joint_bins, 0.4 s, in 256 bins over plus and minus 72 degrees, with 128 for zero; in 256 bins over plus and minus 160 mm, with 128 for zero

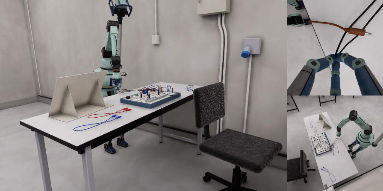R joints 33 37 113 11 24 2, 355 -248 811, -1 1 -100, 71 -70 -1, 0, tips 0 -5 148, 7 4 147, -6 5 147. Torso joints 277. Base. Camera 1717 -1517 1174, -62 75 -23, 77 63 -3

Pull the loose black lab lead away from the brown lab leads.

128 128 128 128 128 128 0 128 128 128 128 128 128 128 128 128 128 128 128 128
